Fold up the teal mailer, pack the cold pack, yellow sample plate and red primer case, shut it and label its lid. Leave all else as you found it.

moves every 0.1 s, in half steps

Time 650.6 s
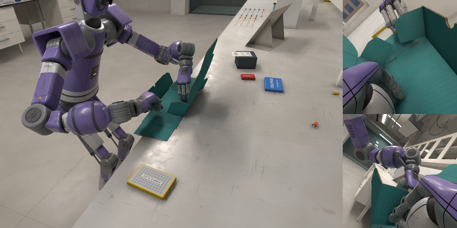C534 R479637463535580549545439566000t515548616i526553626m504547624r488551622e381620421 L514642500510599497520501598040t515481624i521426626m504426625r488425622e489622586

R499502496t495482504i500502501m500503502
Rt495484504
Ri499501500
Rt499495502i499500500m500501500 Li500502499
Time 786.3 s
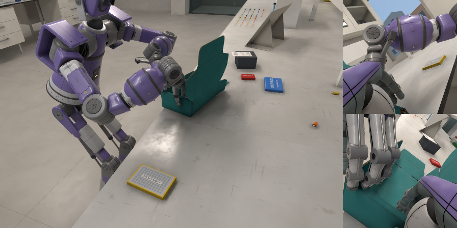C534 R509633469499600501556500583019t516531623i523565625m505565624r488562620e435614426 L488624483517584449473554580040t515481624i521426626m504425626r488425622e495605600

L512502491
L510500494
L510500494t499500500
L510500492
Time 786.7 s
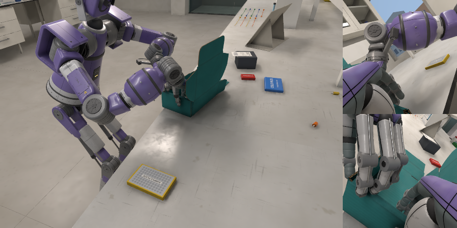C534 R510633469499600500556500583019t516531623i523565625m505565624r488562620e435614426 L491624482518584449473554579040t516481624i521426626m504425626r488425622e495605599

L510500492
hold
Lt498499500
hold
hold
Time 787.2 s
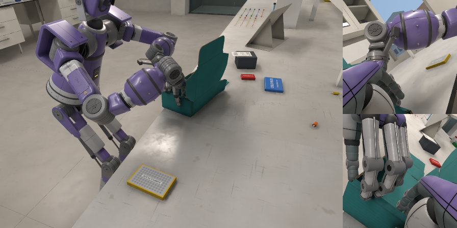C534 R510633469499600500556500583019t515531623i523565625m505565624r488562620e435614426 L492624481518584449473554579041t516482624i521426626m504425626r488425622e495605598

R501500502t502520493i498489497m500494498r501497499 L503500503507510502500
R501500504500502500500t500499500i500499500m500499500r500499500 L505496509514520503500
R503500503498504501500i500501500m500501500r500501500 L507492512517524504500t498498500
R503500503498504501500t500499500i501501500m500502500r500502500 L504494511517524504500t498498500
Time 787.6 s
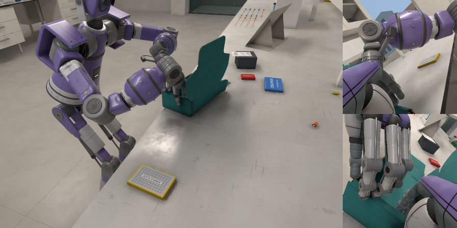C534 R510632469499600500557500582023t516528624i522566625m505566624r488563621e435614426 L492623483511588454481547586040t515481624i521426626m504425626r488425622e498596599

R503500503500504500500t500500499i501502500m500503500r500503500 L505494509517524504500e515424501
R503500503500504500500t500500499i501503500m500503500r500503500e500496496 L505496509516524502500
R503498503500504500500t499491500i500509500m500509501r500510500 L505500507510514503500
R501494504500504500500t499489500i499511500m500510501r500511501 L501506504
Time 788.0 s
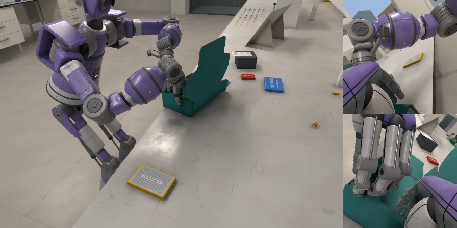C534 R511632470499600500559500581031t515525624i523571625m505570624r488568621e436613426 L493623484502593462494538592039t514480624i521426626m504425626r488425622e500583599

R499482503503502497500t499488500i498511499m499509501 L501510502t501500500
R498462501507502495500t500496501i498507500m499506501 L500508500t501501500
R497450497509500495500t500500501i499500500m499504501
R496448495509500495500i500496500 L502506499502500499500m500502500
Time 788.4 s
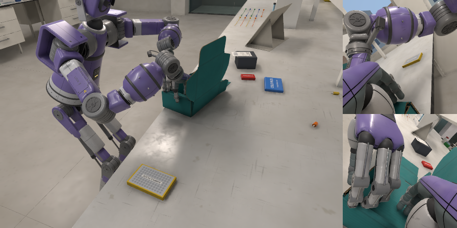C534 R510625470502600504560495580051t515515624i521582625m504581625r488576622e436612425 L492624485502592462494538592041t515481625i521426626m504424626r488425622e500584599

R493448492510502492500t500502500i500495500m500499500 L503508501
R486452486515504488500m500497500 Lm500503500
R474468471521506483500m500495500 L502510499
R463480460526510479500
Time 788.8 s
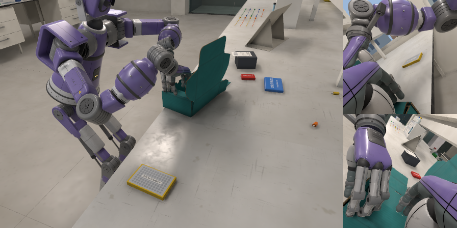C534 R507615468512598515561481577045t515517624i521577625m504579626r488577622e430612421 L493624485503592462495538592041t515481625i521426626m504424625r488425622e500584599

R457484454528512478500 Lm500504500
R458486458526512479500
R475492475517506487500
L501512502
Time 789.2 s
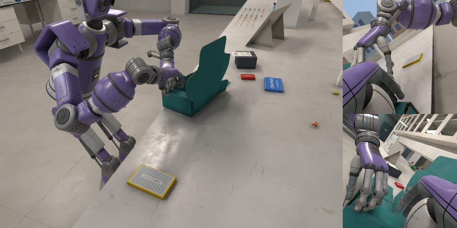C534 R500612460527592530563460567044t515517624i521577625m504576626r488577622e413618416 L492624484503592462495538592041t515481625i521426626m504425625r488425622e500584599

R502502499500500500500
Lm500505500
hold
R498500494502502499500t500502500i500498500m500496500r500497500 Lt500499500
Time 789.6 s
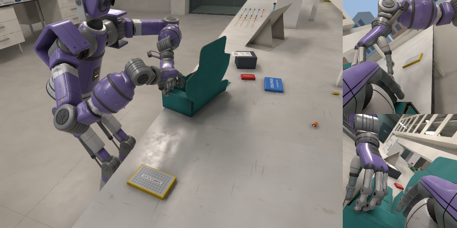C534 R500612460527591530563460567044t515517624i521577625m504577626r488577622e413618416 L492624485503592461495539592041t515481625i521426626m504424625r488425622e500584600

R480496471509508490500t500508500i500492500m500491500r500492500
R462494446517514483500t500512500i500489500m500487500r500488500 Lm499506500
R456494436522518479500t500511500i500489500m500488499r500488500 L500510500
R469492435522518479500t500510500i500490500m500494499r500495500
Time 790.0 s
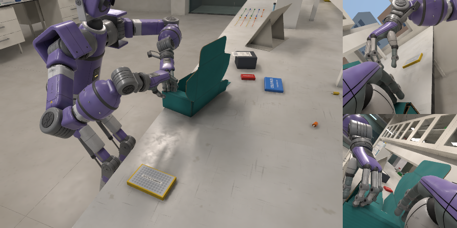C534 R494611451540584536563446556023t515527625i521567625m504564626r488565622e398621415 L492624485503592461495539592040t515481625i521426626m503425625r488425622e500584600

R507490435515512483500t500504500i500496500m500496500r500496500
R544488432510506488500t500503500i500496500 Lt499499499m501505500
R571486434509502490500t501506498i500496499m500496500 Lt499500500
R580486441507500491500t500501500i500499500m500499500r500499500
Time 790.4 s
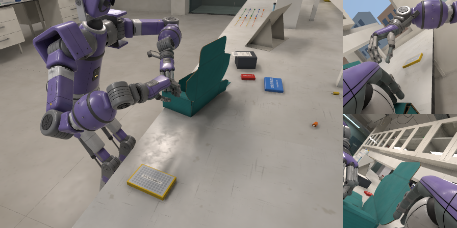C534 R501608437551576542560434546012t515533624i521560625m504560626r488562622e402623417 L493624485503592461495539592040t515481624i521426626m504425625r488425622e500584600

R581488465506500493500
R578490491504500494500
R567494530m500501500 L500510500
R555496558 L500508500
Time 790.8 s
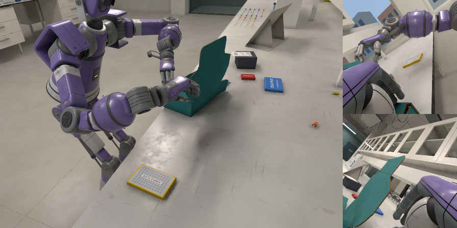C534 R517605435553572544557431544012t515533625i521561625m504560625r488561622e417621420 L493624485503592461495539592040t515481625i521426626m504426625r488425622e500584600

R550498573 L501506502
R544498571
R521498554 L500506500m501505499
R497498537 L500504500t499499499
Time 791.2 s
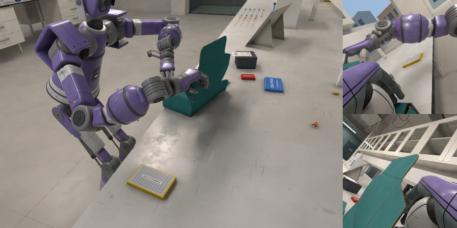C534 R525605449553572544557431545013t515533625i521561625m504560625r488561622e424622424 L493624485503592462495538592040t515481625i521426626m504426626r488425622e500584599

R481500524
R477498519
R477498519
R477498519 Lm500504499
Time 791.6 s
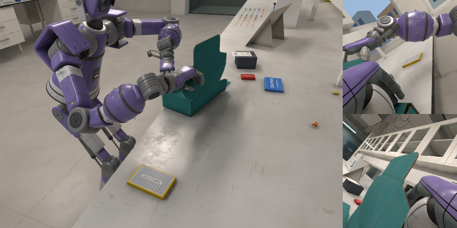C534 R521604454554572544557431544013t515533625i521561625m504560625r488561622e420624424 L493624485503593462494538592040t515481624i521426626m505427625r488425622e500584599

R477498519t500501500 Lt499499500
R476498520
R476498522 Lm499503500
R479498519 Lt499498501m499502500
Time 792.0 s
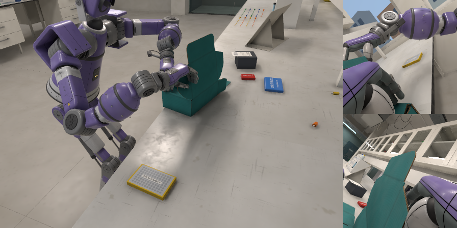C534 R516604458554572544557431545012t514533625i521561625m504560625r488561622e416626423 L492623485502593462495538592039t515481624i521426626m505428624r488425622e500583599

R487498511
Rt502500499 Lm499500501
Lm499499501
Rt503500500
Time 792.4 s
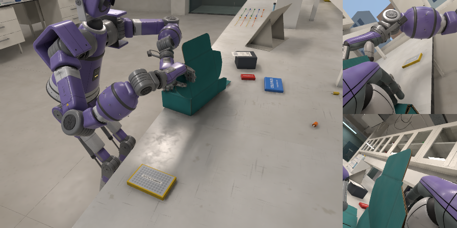C534 R514604459554572544557431545012t513534624i521561625m504560625r488561622e415626423 L492623485502593462495538592038t515481625i521426626m504428624r488425622e500583599

Lt500499499m500498501
R502500499 L504510499
R504502499t502504499i500497499m500498499 L504516499m500498502
R506500498t502508498i500495499 L502520499m500497502
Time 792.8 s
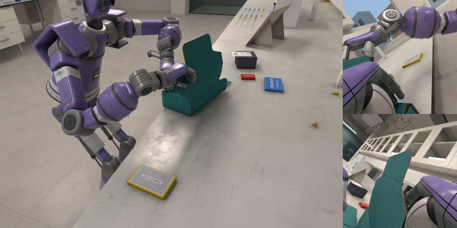C534 R514604459554572544557431545010t514534624i521559625m504560625r488561622e415626423 L493624485503592462495539592039t515480624i521426626m504427624r488425622e500584599

R506500498t502506498i500496499 L501522502
R506500498t502503499i500498500 L500526500
R505500496t501499500i500501500 L500528500m500499502
Rt501498501m500501500 Lt500501500m500500503
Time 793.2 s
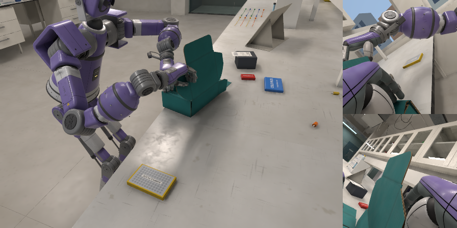C534 R515604458554572544557431545005t515538623i521557625m504559624r488561622e416626423 L493625485503592460495540592040t515480624i521426626m504423624r488425622e499585600

Rt501498501
R504502499t501498501
Lm499502503
Ri500501500 Lm499503503
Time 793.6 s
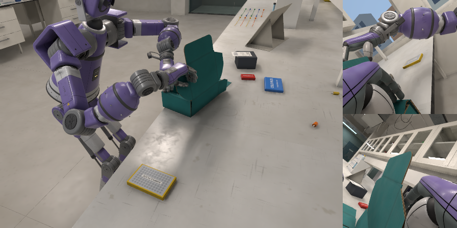C534 R515604458554572544557431545007t515536623i521558624m504560625r488561622e416626423 L492625485503592460495540591041t515481624i521426626m504423625r488425622e499585600

Rt501499500
Lm499504503
hold
Rt500497501i500502501m500501501
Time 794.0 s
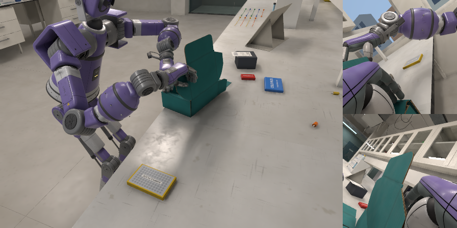C534 R515604458554572544557431545009t515535623i521559625m504560625r488561622e416626423 L492624485503591460496541591041t515481624i521426626m504424626r488425622e499585600

Rt500497501 Lm500505502
R505502496t500492502i500505501m500505501r500504500 Lm500505501
R515502483t501486501i500510500m500510500r500510500
R523500470t501479500i500515500m500515500r500511500 L504526499m500506501
R508500454t501475498i500517500m500517500r500516500
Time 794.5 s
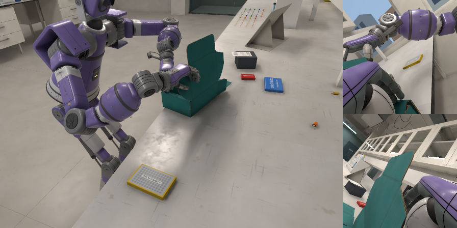C534 R518604455554572544557431545032t515522625i521569625m504569625r488570622e418625423 L492624485503591460496541591041t515481624i521426626m504424626r488425622e499585600

R482502443t500484499i500513500r500513500
R462502433t500496500m500507500 Lm499507501
R450502436t500504501 Lm499507500
R442504443499500503500t500505500 Lt500499501
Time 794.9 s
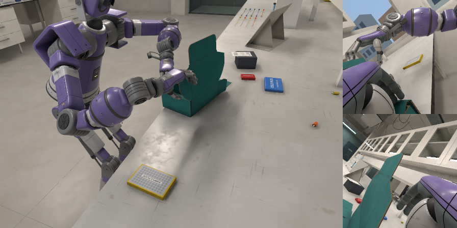C534 R510603442554572544557431544058t515509625i521582625m504582626r488582622e411624420 L492624485503591459496541591041t515481624i521426626m504424626r488425622e499586600

R437506460496498506500e442488477 Lm499507500
R434510495491496510500e438484479 Lm500508500
R431516527489494515500
R432518541487492518500
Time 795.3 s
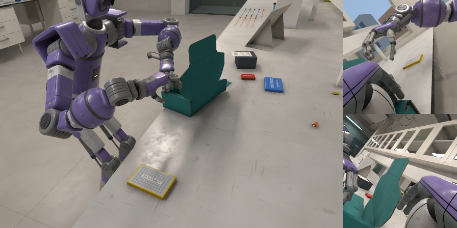C534 R495606440548578541560437550055t515512624i521582625m504582626r488582622e398621416 L492625484503591460496540591041t515481625i521426626m504424625r488425622e499585600

R440516540489492515500 Lt499499499
R463510525493494509500 Lm500508500
hold
Lm500509500
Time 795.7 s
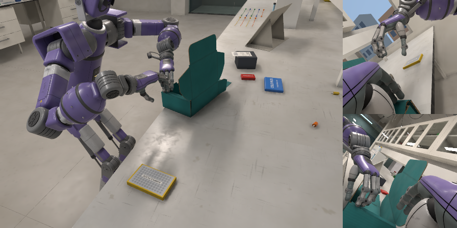C534 R486608446541583537562444555055t515512624i521582625m504582626r488582622e391619414 L492625484503591460495540591041t515481624i521426626m504424625r488425622e499585600

R504502499
hold
R507504506499500503500 Lt499498500m500509500
R523508527494496507500
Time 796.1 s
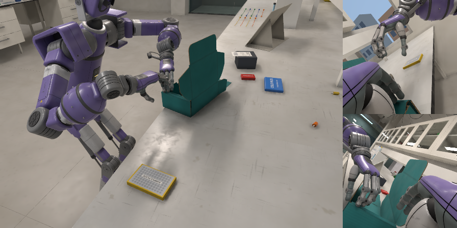C534 R486608446541583537562445555055t515512624i521582625m504582626r488582622e391619414 L492625484503591460495540591041t515481624i521426626m504425625r488425622e499585600

R542512548491490510500
R548514559489488511500
R548514559488490513500 Lm500510500
R547514557486490514500
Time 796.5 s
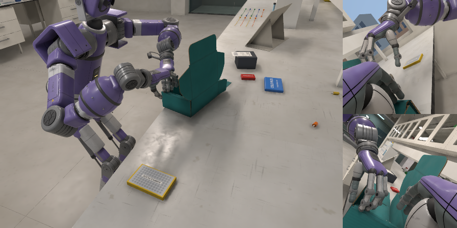C534 R495611458531589533562455564055t515512624i521582625m504582626r488582622e406618415 L492625484503591460495540591040t515480624i521426626m504425625r488425622e499585600

R546516553484492515500
R547520549479494517500
R544522541476496520500 Lt499499500
R537526535476496520500
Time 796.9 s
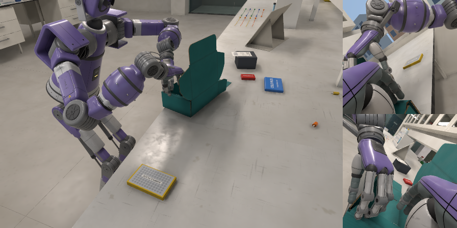C534 R504615468517596520563474573055t515512624i521582625m504582626r488582622e424614418 L492625484503591460495540591040t515480624i521426626m504425625r488425622e499585600

R530534527476498520500
R520542518477498519500
R510546509480500516500 Lm500509499
R506546504485500512500 Lt499500499
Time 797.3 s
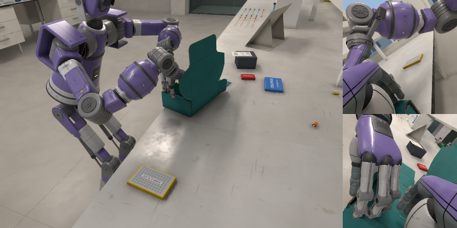C534 R507624472503600504564495577055t515512624i521582625m504582626r488582622e434611423 L493625484503591460495540591040t515480625i521426626m504425625r488425622e499585600

R506542504492500507500
R506538504
R506530504
R503520503 Lm501508501
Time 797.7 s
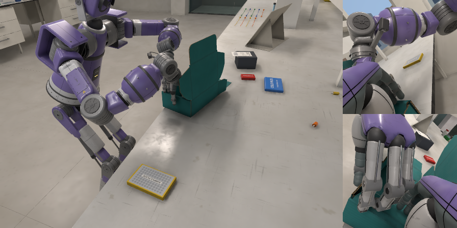C534 R508632472499600501564500577055t515512624i521582625m504582626r488582622e434613425 L493625484504592460495540591039t515481624i521426626m503427624r488425622e499585600

hold
Lm501507501
R502500499498500501500 Lt499499501
hold
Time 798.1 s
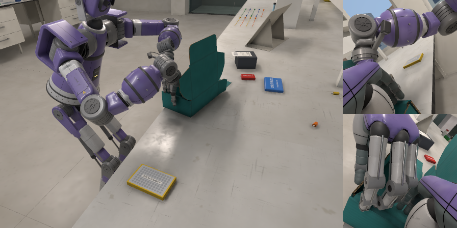C534 R508632473499600500564500577055t515512624i521582625m504582626r488582622e434614425 L493625484504592460495540591039t515481624i521426626m504427625r488425622e499585600

Lm501506501
hold
hold
Lm500506501
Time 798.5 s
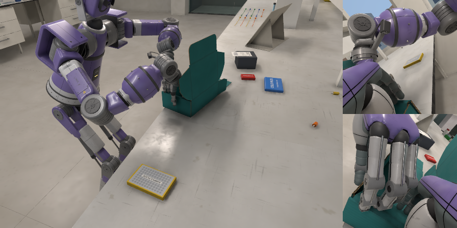C534 R508632473499600500564501577055t515512624i521582625m504582626r488582622e434614425 L493625485504592460495540591039t515480625i521426626m504427625r488425622e499585600

R504502499 Lt499500500m500505501
hold
hold
R501502497t500501500i500499500m500499500r500499500
Rt500506500i500494500m500493500r500494500
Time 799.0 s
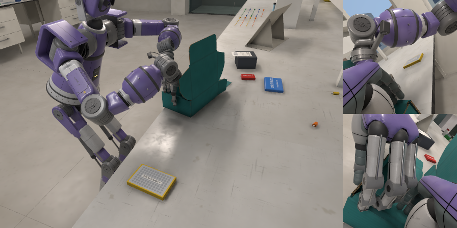C534 R508632473499600500564501577055t515512624i521582625m504582626r488582622e434614425 L493625485504592460495540591039t515480625i521426626m504427625r488425622e499585600

R499502496t500512500i500488500m500488500r500488500 Lt499501500m501504502
R498500494t500512500i500488500m501500500r500488500 Lt498501499
R498500494t500511500i500488500r500488500
R498502494t499500500i500496500m500500499r500494500
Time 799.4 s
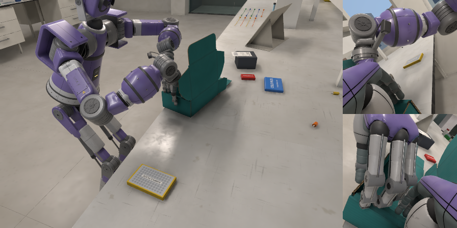C534 R508632472499600500564501577036t515523624i521570626m504578626r488569622e434614424 L493625485504592460495540591040t514481624i521426626m504426626r488425622e499585600

Rt501513497i500493498m500490498r500498500 Lm500504501
R499502496t503529490i499486495m500484497 Lt499500500
R498502494t505541482i499477491m500482496r500498500 Lt500499500
R499500496t504536483 Lt500499500
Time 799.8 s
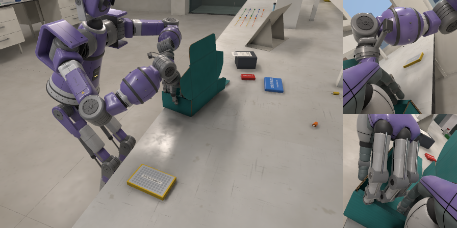C534 R507633471499600500564501577014t516533622i520562623m504564623r488567622e433614424 L493625485504592460495540592040t514482624i521426626m504428625r488425622e499585600

Rt504533484i500479492m500490497r500494500 Lt500499500m501501502
R499500496i500478492m501489497r500494500
Rt505534483i499477491m501488496r501492497 Lm501500502
R496500495t504536482i496476490m500487496r501492497
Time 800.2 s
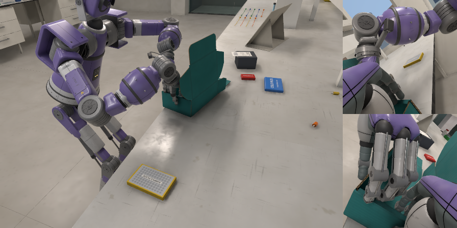C534 R507632471500600500564500577013t516533623i525560624m505562624r488563622e432614423 L493625485504592460495540592040t515481624i521426626m504427625r488425622e499585600

R496502495 Lt500499501m501500502
R494502496t504538480m500489496r500496499
R496502495
Rt503536482i494479491
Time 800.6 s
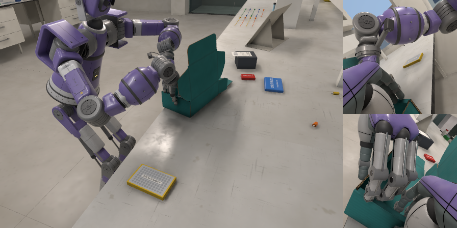C534 R507632470500600500564500577012t517533623i525559624m504561624r488560621e431614423 L493625485503592460495540592040t515481625i521426626m505426625r488425622e499585600

Rt503534483i494480491m501491496 Lm499501502
Rt502533485
Rt502531486i494481492m500492496r500498499 Lt500500499m499501501
R500504496i502483493
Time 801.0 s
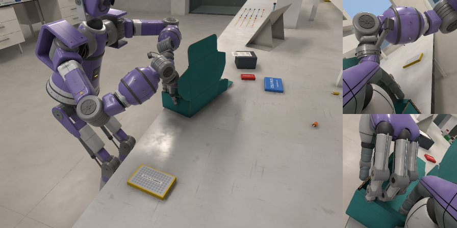C534 R506632470500600500564500577012t514533623i517559624m504560624r488560621e431614423 L493625485503592460495540592040t515480625i521426626m504425625r488425622e499585600

hold
L499518498
Rt503530487r500499500 L500512500505502502500
L500506500505504502500
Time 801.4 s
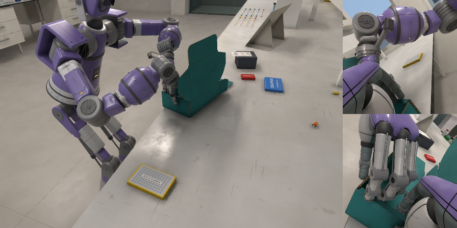C534 R506632470500600500564500577012t516533623i521560624m504560624r488560621e431614423 L493625485503592461495540592040t515480624i521426626m504425625r488425622e499585600

L502500499505506502500m500502502
L499494498505506502500
R499502498500500500500 L500490500503506501500
Rt502527488r500498499 L500488500501506502500
